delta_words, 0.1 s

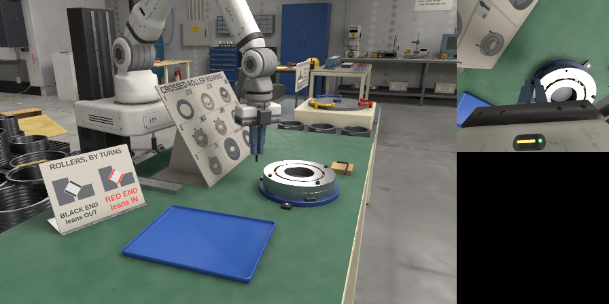R 74 290 898, -1 100 0, 93 1 38, 8. Base. Camera 389, 0 31 95, 100 1 0

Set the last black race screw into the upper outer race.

R right 37 up 1 away 18 ccw 9 close 8
